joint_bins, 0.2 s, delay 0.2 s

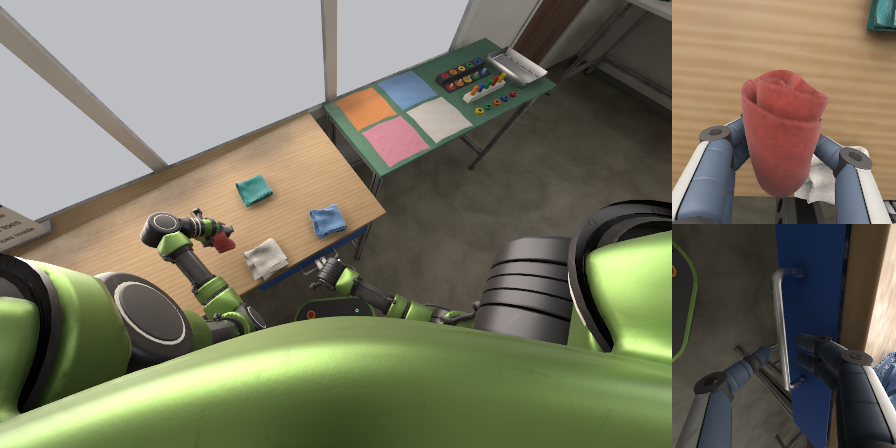R joints -54 -16 98 1 -84 28, 308 30 747, 55 27 -79, 71 35 62, 26, tips 0 -22 146, 12 21 147, -12 21 147. L joints 38 -3 110 42 -107 84, 415 390 887, 12 6 -99, 39 -92 -1, 16, tips 0 17 144, 12 -16 145, -12 -15 145. Torso joints 680. Base. Head -5 66. Camera 91 -4 1663, 41 -4 -91, -9 -100 0

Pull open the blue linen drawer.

128 130 124 128 130 128 52 128 128 128 128 128 128 128 128 128 128 128 128 128 128 128 3 128 128 128 128 128 128 128 128 128 128 128 128 128 128 128
